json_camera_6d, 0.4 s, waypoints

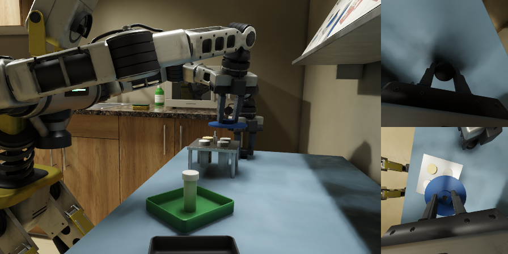R 100 -25 762, -8 92 39, 97 -2 26, 32. L 181 84 961, -2 99 15, 92 -4 40, 42. Base. Camera 1062, 2 -99 -15
{"right": {"position": [0.100, -0.025, 0.762], "rotation": [-0.245, -0.401, 0.883, 0.966, -0.021, 0.258], "gripper": 0.032}, "left": {"position": [0.181, 0.084, 0.961], "rotation": [-0.402, -0.143, 0.904, 0.915, -0.041, 0.400], "gripper": 0.042}, "base": [0.000, 0.000, 0.000]}

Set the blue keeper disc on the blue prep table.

{"right": {"position": [0.132, 0.046, 0.670], "rotation": [-0.042, -0.396, 0.917, 0.999, 0.010, 0.050], "gripper": 0.020}, "left": {"position": [0.181, 0.084, 0.961], "rotation": [-0.402, -0.143, 0.904, 0.915, -0.042, 0.400], "gripper": 0.030}, "base": [0.000, 0.000, 0.000]}
